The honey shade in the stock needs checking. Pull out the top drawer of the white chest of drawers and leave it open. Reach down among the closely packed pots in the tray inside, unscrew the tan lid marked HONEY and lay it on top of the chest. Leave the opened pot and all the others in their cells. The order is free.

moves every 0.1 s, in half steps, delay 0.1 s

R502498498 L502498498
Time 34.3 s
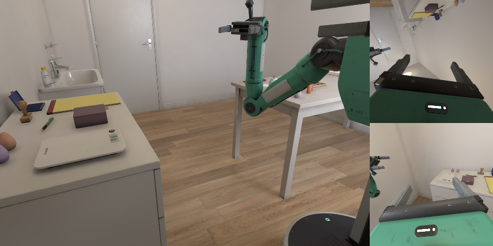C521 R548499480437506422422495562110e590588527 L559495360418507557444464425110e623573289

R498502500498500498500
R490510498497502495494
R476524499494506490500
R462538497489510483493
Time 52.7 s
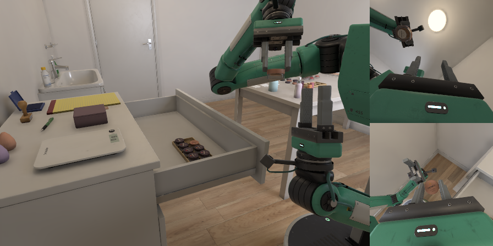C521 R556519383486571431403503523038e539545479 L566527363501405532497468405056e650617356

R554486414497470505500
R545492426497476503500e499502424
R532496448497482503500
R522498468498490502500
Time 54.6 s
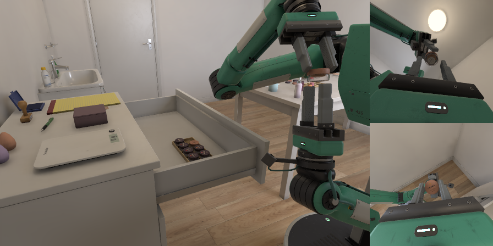C521 R566517365498569427400500502038e539545462 L567525364501405532496468405050e650617356

L505480505e492498488
L503486503e495498497
Le494498499
L502496500
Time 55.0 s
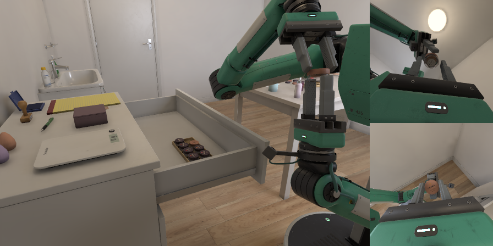C521 R566517365498569427400500502038e539545462 L567522364501405532496468405050e649616354

L502498500500500500460
L504498501500500500460
L504498501500500500462
hold
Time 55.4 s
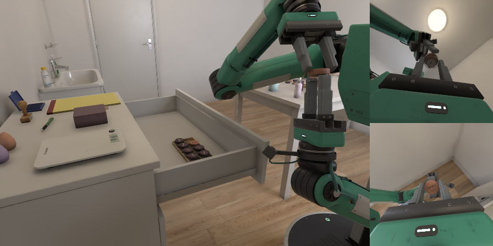C521 R566517365499569427400500502038e539545462 L567522365500405532496468405038e649617354

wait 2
L502498498500512498500
L502498498500528492500
L504498499499546485500
R502498498500498502500 L504500501498560481500
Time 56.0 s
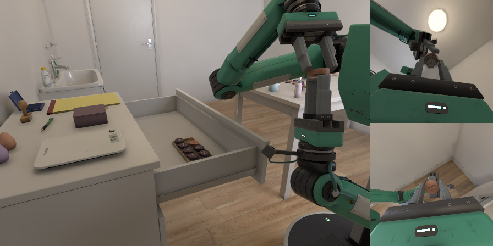C521 R566517365498569427400501503039e539545462 L567522364501405531483469406038e649617351

L504500501499578475500e499496432
L502500500498590471500
L502500498497596469500
L504500501497594469500
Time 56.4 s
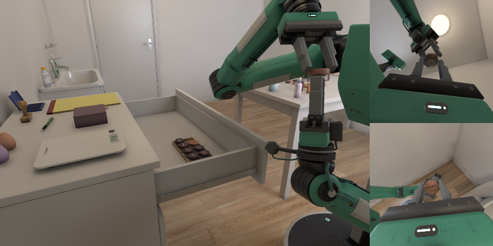C521 R566517365498569427400500503038e539545462 L567522364501405531429478433038e649615336

R502498500 L504500501496594470500e493480421
L504500501498594471500
L502500500496594470500
L504500501496592470500e486468427
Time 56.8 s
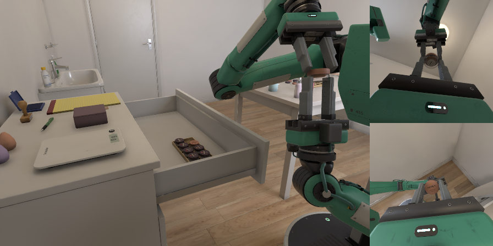C521 R566518365498569427400500502038e539545462 L567523364501405531400498495038e648611321

L504500501498592471500
L504500501498594471500
L502500500496594470500e482458436
L502500500496594472500
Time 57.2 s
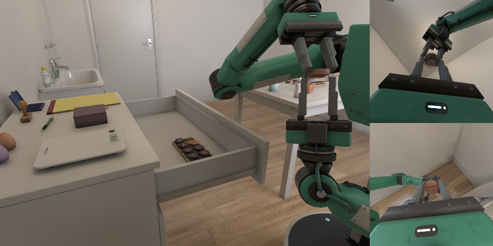C521 R566518365498569428400500503038e539545462 L567523364500405531422519560038e645604307

L504500501498594471500
L504500501498594471500e480458450
L503500503498594471500
L502500500496594470500
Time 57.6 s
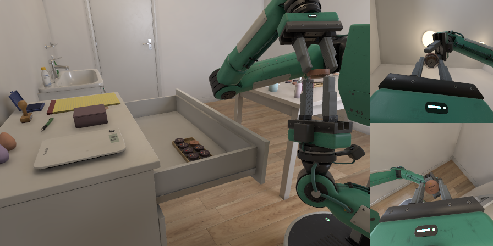C521 R566518365498569428400500503038e539545462 L567523364500405531485530594038e641595297

L502500502496594470500e480452461
L502500502496594470500
L503502503498592471500
L503502503498592471500e478456470
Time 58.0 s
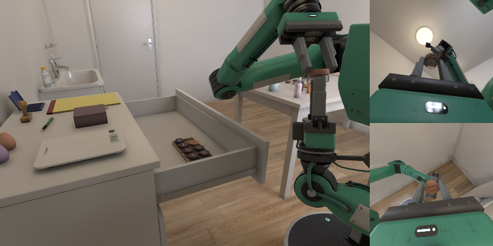C521 R566518365498569428400500503038e539545462 L567523364500405531555526580038e638586289

L503500503496594470500
L502500502496594472500
L503502503498594471500
L503502503496594470500e480456481
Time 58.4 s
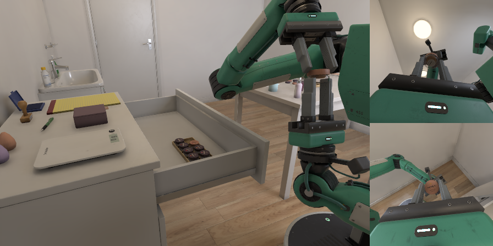C521 R566518365498569428400500503038e539545462 L567523364500405531596508525038e634577284

L503502503496594470500
L503500503498594471500
L503502503498594471500e480460489
L503502503498594471500
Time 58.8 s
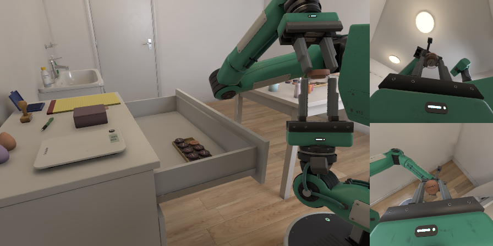C521 R566518365498569428400500502038e539545462 L567523364500405531589486457038e630568280

L503502503496594470500
L503502503496594470500
L503504503498594471500e480464496
L503504503498592471500
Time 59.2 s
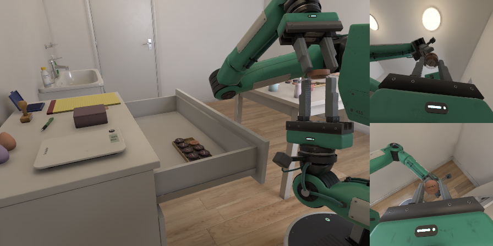C521 R566518365498569427400500502038e539545462 L567523364500405531536471411038e627560278

L502506500497582475500
L504506501499570479500
L504508501500552484500e490482500
L504508501498536489500
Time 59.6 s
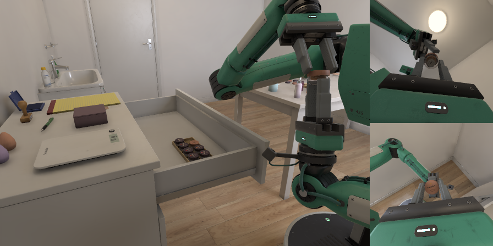C521 R566518365498569427400500502038e539545462 L567524364500405531477470407038e624555278

L503502503499518496500
hold
hold
hold
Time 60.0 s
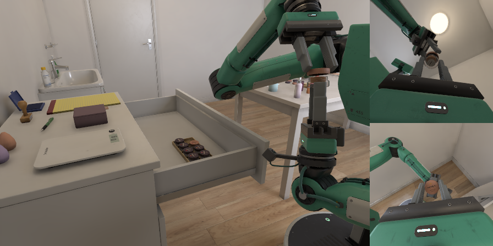C521 R566517365498569427400500502038e539545462 L567525364501405531466471411038e624554278

hold
hold
L502496502
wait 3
R503488505
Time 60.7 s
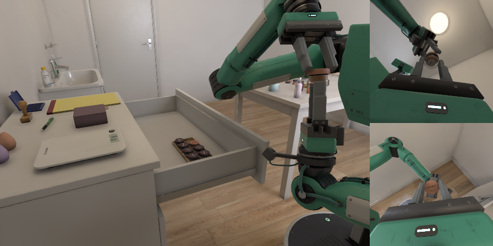C521 R566517365498569427400500502038e539545462 L567524364501405531466471411038e624554278

R500480510500502500500
R478478524500506498500
R452484538502510498500
R429494552502516498500
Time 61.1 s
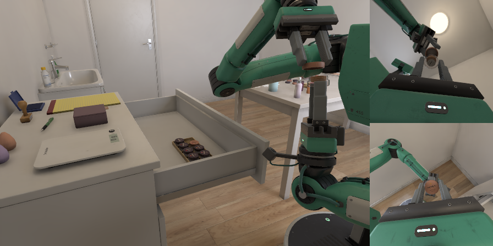C521 R561514369496569428400501506038e538543466 L567524364501405531466471411038e624554278

R415504557503522497500
R409514559505526495500
R407522557507528495500
R408528553505530497500e512518556
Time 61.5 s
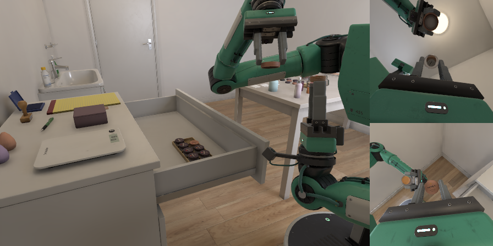C521 R542517382486572432403503524038e539544481 L567524364501405531466470411038e624554278

R409532551505530497500e513520550
R409536551505532495500
R408534553507532495500
R410536554507532495500
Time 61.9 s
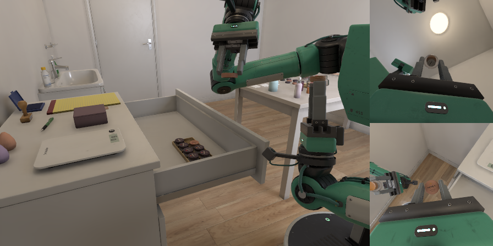C521 R522524393473575440411505546038e542547492 L567524364501405531466470411038e624554278

R410534552505532495500
R410534552505532497500
R410536552507532497500
R410536554507532495500
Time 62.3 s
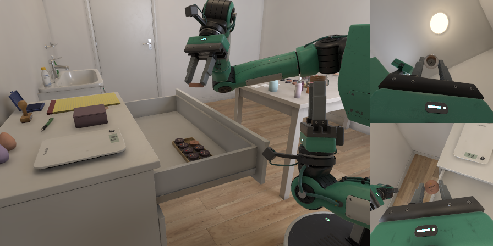C521 R502533405463579451425506566038e545548499 L567524364501405531466470411038e624554278

R410534552505532495500
R410534554505532497500
R412534552507532497500
R412534552507532495500
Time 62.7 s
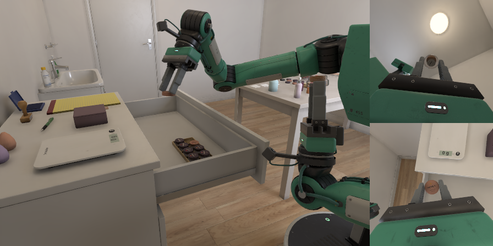C521 R482541417456582464443506582038e545548501 L567524364501405531466470411038e624554278

R412532552507532495500
R412532552507532497500
R412532552505532497500
R412532552505532497500
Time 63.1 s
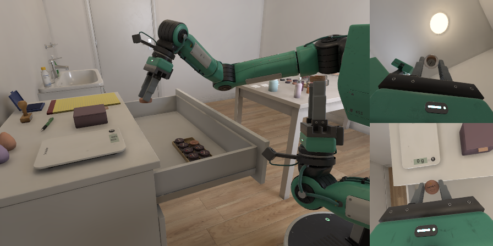C521 R462549429453585478464504593038e544546499 L567524364501405531466470411038e624554278

R413534550507530497500
R418536547507528497500
R429542541505526497500
R455552527502518498500e495512468
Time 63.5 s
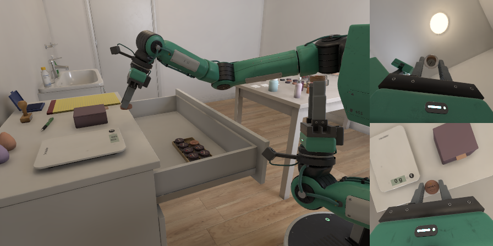C521 R444558440453588492484501599038e542544493 L567524364501405531466471411038e624554278

R481560510502508500500
R498554502
R502538498
R503524497
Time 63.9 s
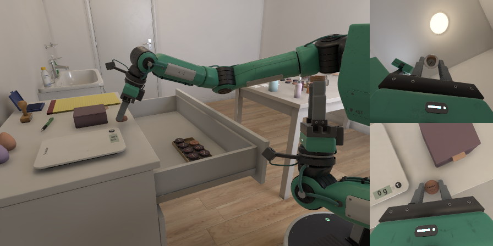C521 R442569442453588494488500599038e543549492 L567524364501405531466470411038e624554278

R503518497
R502510498
hold
hold
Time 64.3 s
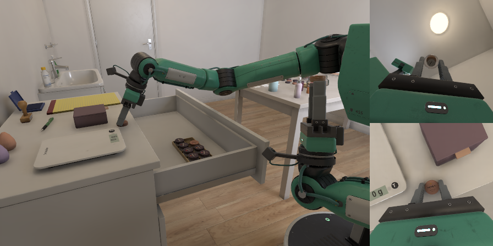C521 R442572441453588494488500599038e543550492 L567524364501405531466470411038e624554278

R502500498500500500512
hold
hold
hold
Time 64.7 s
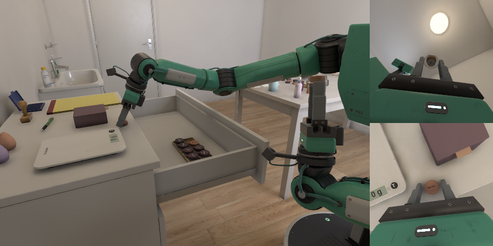C521 R442572441453588494488500599050e543550492 L567524364501405531466470411038e624554278

R504488499
R504480499
R504462499
R507442497
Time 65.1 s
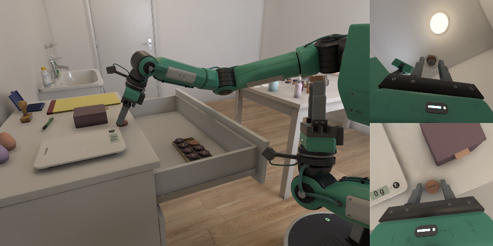C521 R442569441453588494488500599050e543548492 L567524364501405531466470411038e624554278

R523434487500492502500
R550436470497482503500
R573446459495476503500
R585456451495472503500
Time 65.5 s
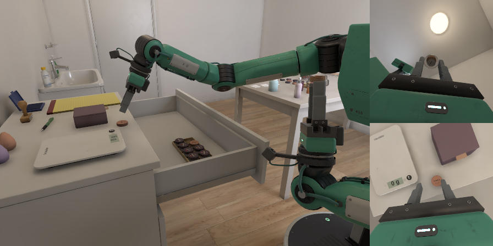C521 R451556436452587487477501597050e543546496 L567524364501405531466470411038e624554278

R590462446495470505500
R592462445493468505500
R592462445493468503500
R592460447495468503500
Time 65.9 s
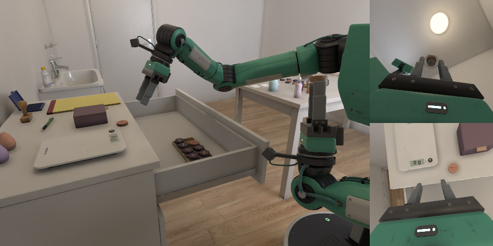C521 R470547424453584473456504589050e545548501 L567524364501405531466470411038e624554278

R592460447495468505500e502512498
R592462445493468505500
R594462445493468503500
R594460445495468503500
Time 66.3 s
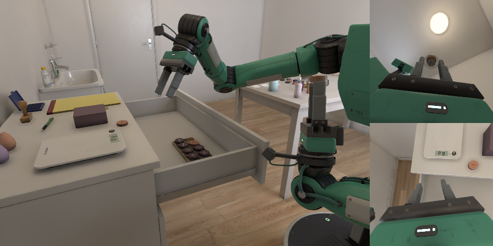C521 R489539413458581459436505577050e546549501 L567524364501405531466470411038e624554278

R594460445495468505500
R594460445493468505500
R594460447493468503500
R594460447495468503500
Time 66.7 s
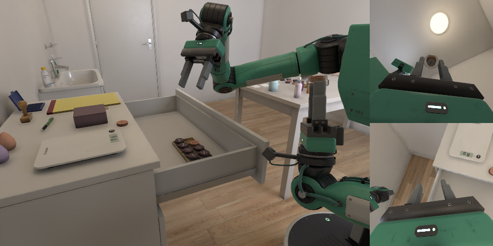C521 R508531401466578447420506560050e544549498 L567524364501405531466470411038e624554278

R594460447495470505500
R594460447493470505500
R593462449493468505500
R593460449495468505500
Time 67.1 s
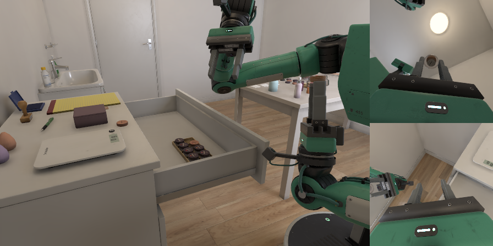C521 R528523390476574437408504540050e542547490 L567524364501405531466470411038e624554278

R593462449495470505500
R596466448495470505500
R596470446495472503497e489494430
R594478445495474503500
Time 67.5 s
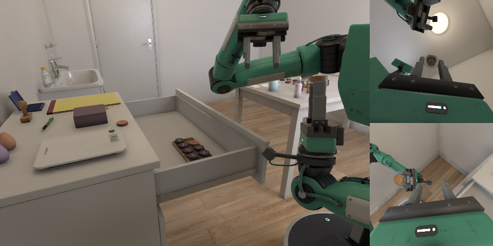C521 R548516378488571431402502519047e539544477 L567524364501405531466470411038e624554278

R588486448495478503500
R576492454495482503500
R559496464498486502500
R540498476498490502500
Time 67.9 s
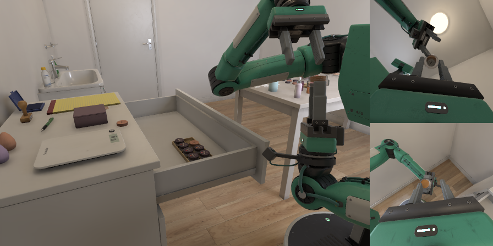C521 R564514368497569428400500505047e538542464 L567524364501405531466471411038e624554278

R521498488
R509498498
R504498501
hold
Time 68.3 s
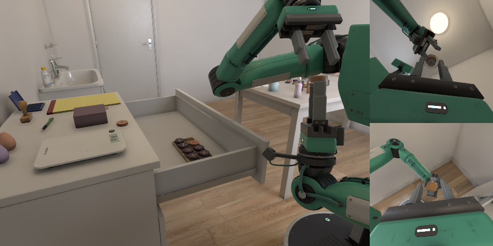C521 R566514366498568427400500503047e538542462 L567524364501405531466470411038e624554278

hold
R502504498
R500510498500500500497
R501518496
R501522494
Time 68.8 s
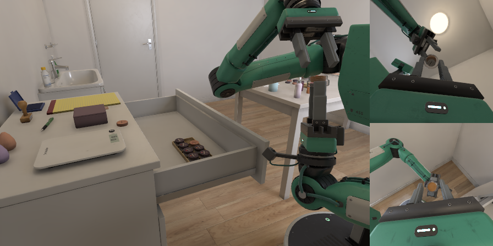C521 R566516366498568427400500503044e538544463 L567524364501405531466470411038e624554278

R503520495
R503514497
R502506498
hold
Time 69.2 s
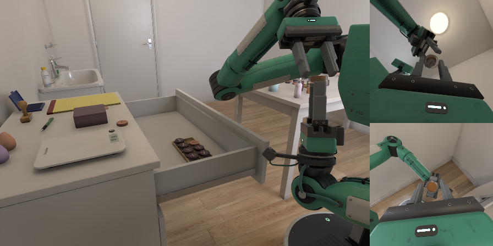C521 R566520364498569427400500503044e539546463 L567524364501405531466470411038e624554278

hold
R502498500500500500460
R502498500500500500460
R502498500500500500463
hold
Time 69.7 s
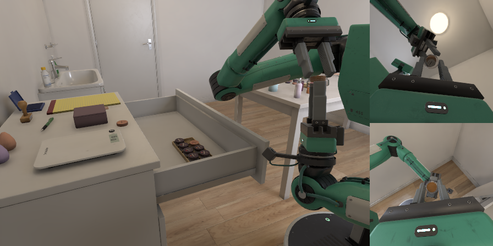C521 R566520364498569427400500503032e539546463 L567524364501405531466471411038e624554278

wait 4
L503498503500500500522
hold
L502498500
hold
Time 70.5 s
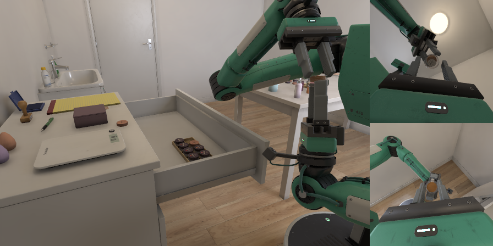C521 R566520364498569427400500503032e539546463 L567524364501405531466471411060e624554278

R503494503
R503484507
R498474520500502500500
R488468536502508498500
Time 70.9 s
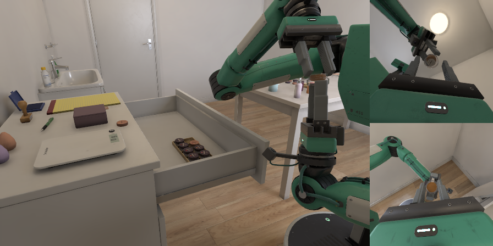C521 R566518365498569427400500503032e538544464 L567524364501405531466471411060e624554278

R472478559502516498500
R457496581503524497500e503508570
R449514591503532495500
R449524589503536495500
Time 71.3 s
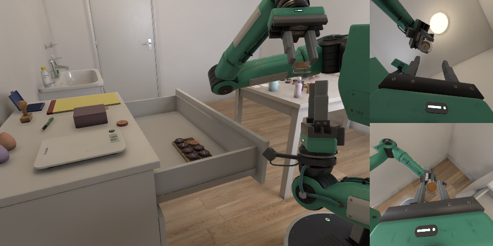C521 R559515379489570429401502517032e539544477 L567524364501405531466471411060e624554278

R451532579505536495500
R455538572506536493500
R456540566506536493500 L502500500
R459542565505538495500e526504584
